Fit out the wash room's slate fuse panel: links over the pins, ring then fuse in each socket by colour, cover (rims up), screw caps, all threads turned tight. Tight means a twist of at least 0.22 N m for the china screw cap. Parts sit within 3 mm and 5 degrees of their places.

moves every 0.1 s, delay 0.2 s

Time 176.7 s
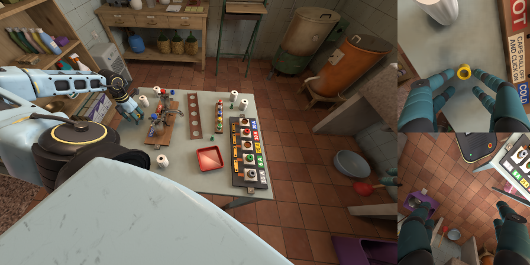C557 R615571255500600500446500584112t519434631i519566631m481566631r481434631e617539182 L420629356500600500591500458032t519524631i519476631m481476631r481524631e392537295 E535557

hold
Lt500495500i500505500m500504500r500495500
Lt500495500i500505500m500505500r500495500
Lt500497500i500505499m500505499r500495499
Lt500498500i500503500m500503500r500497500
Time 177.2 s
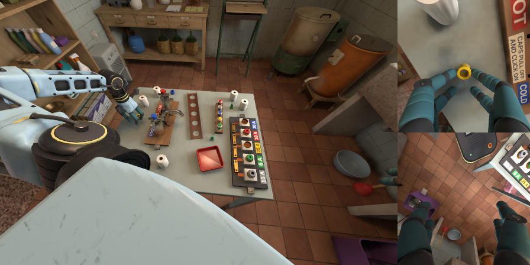C557 R615571255500600500446500584112t519434631i519566631m481566631r481434631e617539182 L420629356500600500591500458021t519518631i519481631m481480631r481519631e392537295 E535557

Lt500496498i500506498m500505498r500495498
Lt500492497i500512495m500510496r500490496
Lt500490496i500516494m500513495r500487495
hold
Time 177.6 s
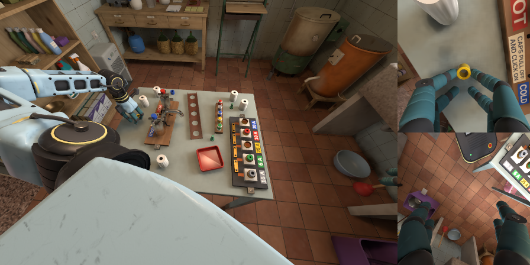C557 R615571255500600500446500584112t519434631i519566631m481566631r481434631e617539182 L420629356500600500591500458017t519517631i519483631m481489629r481511628e392537295 E535557

L500498499m500505498r500495498
L500496499t500493497i500513495m500502499r500499499
L500490499t500494498i500511496m500500499r500501500
L500481499m500499500
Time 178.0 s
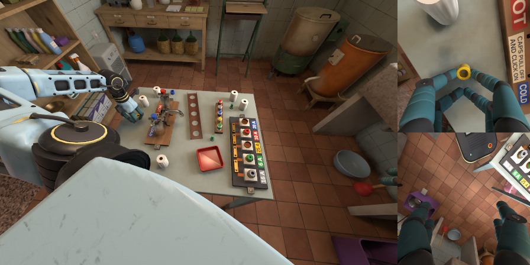C557 R615571255500600500446500584112t519434631i519566631m481566631r481434631e617539182 L420629356500600500591500458017t519516630i519483631m481493627r481506627e392537295 E535557

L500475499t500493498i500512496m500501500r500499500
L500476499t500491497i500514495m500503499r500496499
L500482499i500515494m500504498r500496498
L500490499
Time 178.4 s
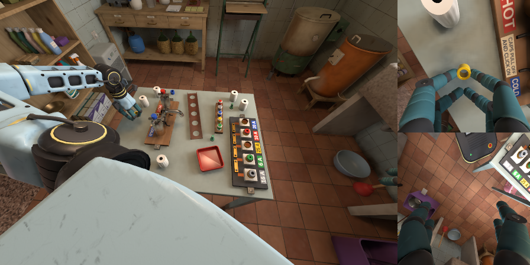C557 R615571255500600500446500584112t519434631i519566631m481566631r481434631e617539182 L420621356500600500591500458017t519517630i519483631m481493627r481506627e392535293 E535557

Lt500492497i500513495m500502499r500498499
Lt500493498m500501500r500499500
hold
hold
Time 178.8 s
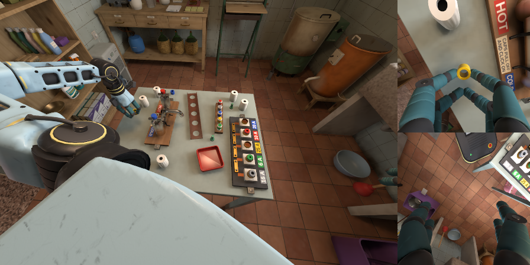C557 R615571255500600500446500584112t519434631i519566631m481566631r481434631e617539182 L420619356500600500591500458017t519517630i519483631m481493627r481507627e392534292 E535557

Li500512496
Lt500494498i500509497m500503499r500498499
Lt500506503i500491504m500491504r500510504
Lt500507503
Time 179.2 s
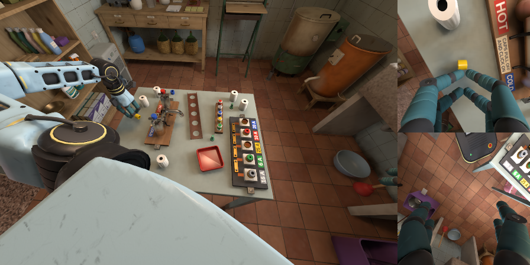C557 R615571255500600500446500584112t519434631i519566631m481566631r481434631e617539182 L420619356500600500591500458000t519510628i519495627m481493627r481507627e392534292 E535557

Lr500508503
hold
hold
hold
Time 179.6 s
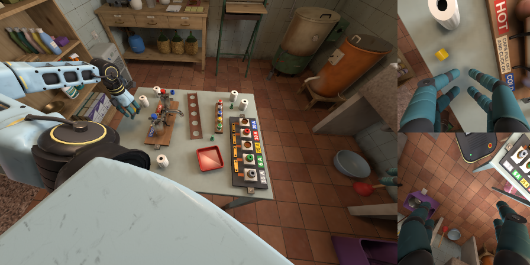C557 R615571255500600500446500584112t519434631i519566631m481566631r481434631e617539182 L420619356500600500591500458015t519516631i519485631m481484631r481516631e392534292 E535557

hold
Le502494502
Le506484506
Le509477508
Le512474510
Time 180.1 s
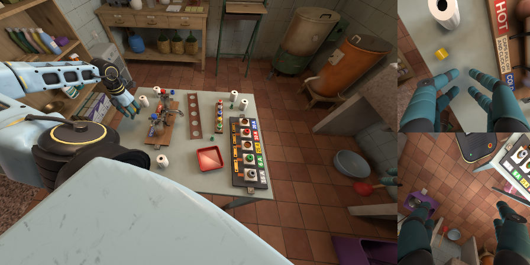C557 R615571255500600500446500584112t519434631i519566631m481566631r481434631e617539182 L420619356500600500591500458016t519516631i519484631m481484631r481516631e392532292 E535557

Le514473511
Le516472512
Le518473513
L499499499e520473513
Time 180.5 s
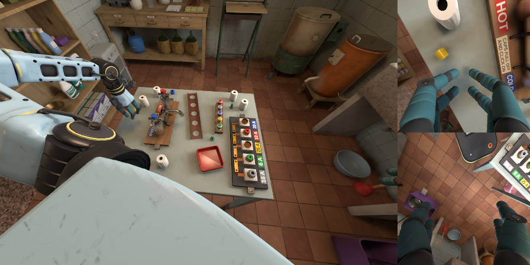C557 R615571255500600500446500584112t519434631i519566631m481566631r481434631e617539182 L420619356500600500591500458016t519516631i519484631m481484631r481516631e397523296 E535557

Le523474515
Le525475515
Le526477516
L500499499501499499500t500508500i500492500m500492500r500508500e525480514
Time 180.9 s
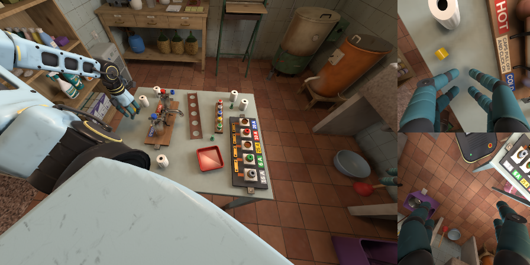C557 R615571255500600500446500584112t519434631i519566631m481566631r481434631e617539182 L420619356500600500591500458016t519516631i519484631m481484631r481516631e405513301 E535557

L499499500503498498500
L498499502506496497500
L496499503511493496500t500502500
L495500505515491494500
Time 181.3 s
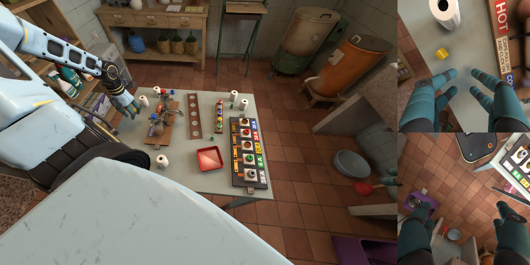C557 R615571255500600500446500584112t519434631i519566631m481566631r481434631e617539182 L420619356501600502591500459029t519523631i519478631m481478631r481522631e410508304 E535557

L495500507520488493500
L494500508524486493500
L494501508525485494500
L495500509526484494500
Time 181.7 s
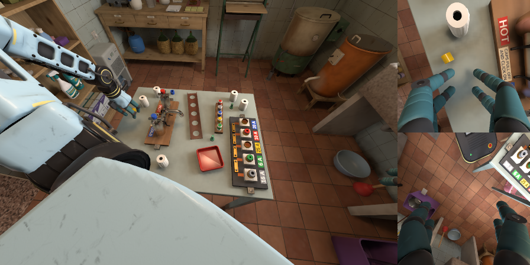C557 R615571255500600500446500584112t519434631i519566631m481566631r481434631e617539182 L419619359507597521595500470032t519524631i519476631m481476631r481524631e409506299 E535557

L495500509526485495500e527492523
L495500509527485497500e526499528
L495500510527485499500e518508528
L493500510527484500500e506518525
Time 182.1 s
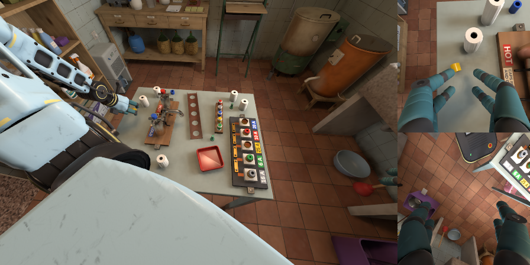C557 R615571255500600500446500584112t519434631i519566631m481566631r481434631e617539182 L417619364506583555600499491032t519524631i519476631m481476631r481524631e417503305 E535557

L493501509527484501500
L494502509527485502500
L494502508524486503500
L495501507521488504500
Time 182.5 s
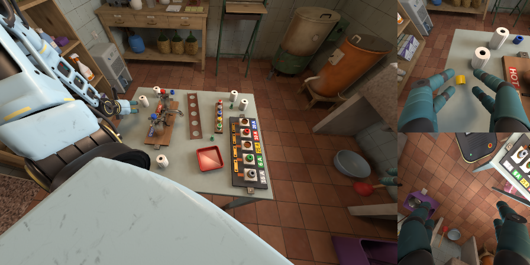C557 R615571255500600500446500584112t519434631i519566631m481566631r481434631e617539182 L415619368495565576600499508032t519524631i519476631m481476631r481524631e417510313 E535557

L497501505515491503500
L498500503510494502500
L499499501506497501500
hold
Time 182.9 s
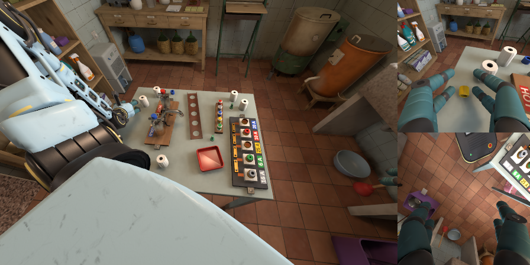C557 R615571255500600500446500584112t519434631i519566631m481566631r481434631e617539182 L413620370481545587598500521032t519524631i519476631m481476631r481524631e412520315 E535557

hold
L500500499500500500500
hold
hold
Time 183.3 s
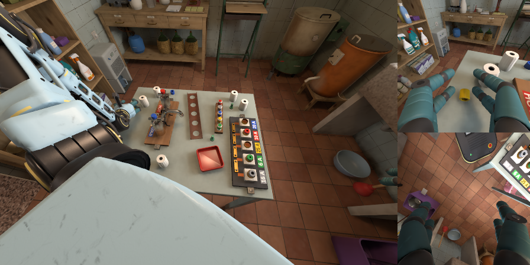C557 R615571255500600500446500584112t519434631i519566631m481566631r481434631e617539182 L413620371479542588597500523032t519524631i519476631m481476631r481524631e411522315 E535557

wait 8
L500502500500501500500
L500505501500503500500
L500509502500505500500
L500512502500505500500
L500513501500504500500
L500513500
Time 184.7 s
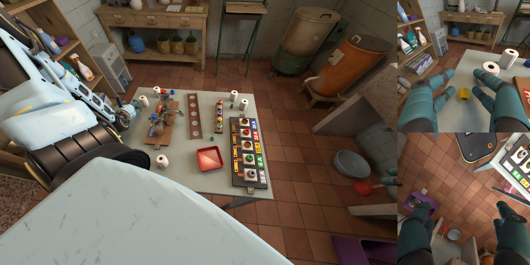C557 R615571255500600500446500584112t519434631i519566631m481566631r481434631e617539182 L413622372483542589598500519032t519524631i519476631m481476631r481524631e410524316 E535557

L500511499
L500507499
L500504499
hold
